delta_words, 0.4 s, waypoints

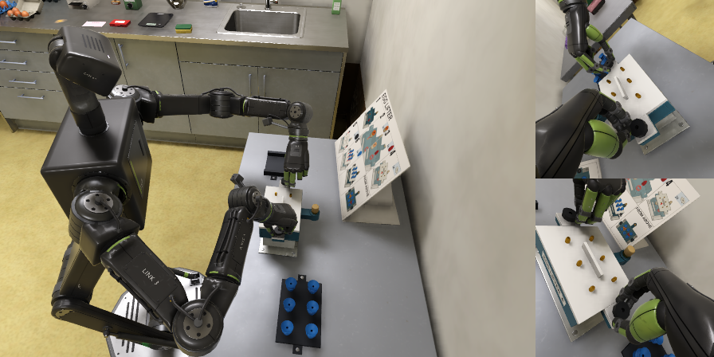R 37 818 620, -1 100 2, 90 0 44, 19, tips 15 31 124, 24 65 126, 6 64 125, -10 43 56, -22 41 51. L 83 817 820, 5 100 -1, 16 0 99, 0, tips 17 -49 119, 23 -59 126, 6 -53 123, -10 -43 56, -22 -42 51. Base. Camera 938, 1 70 71, 100 -1 0

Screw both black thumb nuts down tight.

R left 1 up 1 away 1 tipaway 0 close 15t502519494i498485496m500491497r500500500l500500500 L down 1 away 1 tipaway 0t500494498i499513496m499507498r500500500l500500500 B500500500
